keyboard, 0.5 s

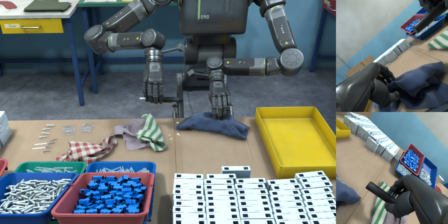R -41 667 1149, 1 100 -8, 1 -8 -100, 19, tips 16 26 125, 22 60 125, 4 60 126, -12 59 122, -28 57 109. L 178 759 1175, 1 88 -47, -2 47 88, 31, tips 15 -24 124, 21 -70 125, 4 -70 125, -13 -71 122, -28 -71 110. Base. Camera 808, -1 53 85, 100 1 0

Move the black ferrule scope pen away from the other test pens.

R> x15 L> r9 w12 z5 thumb -1 1 0 index 0 -2 0 middle 0 -2 0 ring 0 -1 0 little 0 -2 0
